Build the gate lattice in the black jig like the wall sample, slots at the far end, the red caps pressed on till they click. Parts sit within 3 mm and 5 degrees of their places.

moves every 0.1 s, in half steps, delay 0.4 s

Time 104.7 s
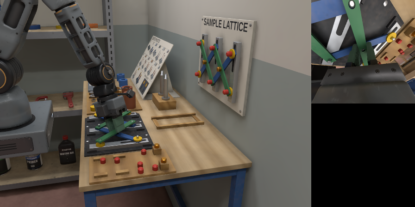C520 R463603462525595484581470450020e410481464

hold
hold
hold
R500500500500500500510
R500500500500500500507
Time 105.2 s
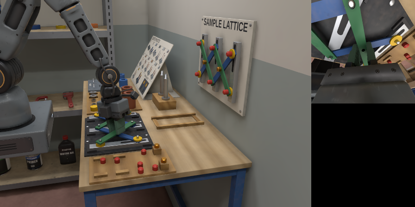C520 R463603462513599492584485448020e412482462

hold
hold
hold
hold
hold
hold
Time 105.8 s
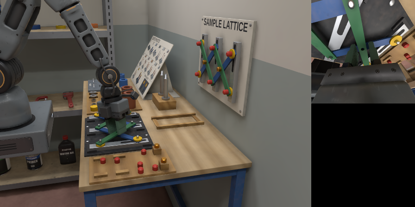C520 R463603462513599492584485448027e413482462

R502476498
R509456493
R530460477502500502500
R555476458503500507497
R569490449505500509500
R570498447507500509500
R569500449507500507500
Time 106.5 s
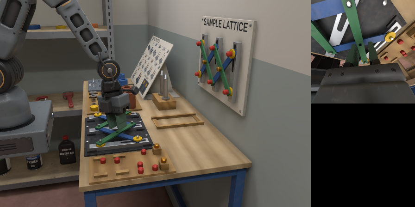C520 R465597460512599492584485448027e409480461

R569502449505500507500
R567504450503500507500
R562506454503500505500
R546506465503500505500
R530508477
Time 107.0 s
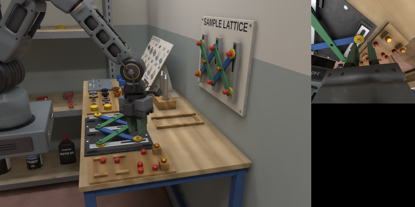C520 R484595446504600498585495447024e419486455

R516508490
R505506497
R500502500
hold
hold
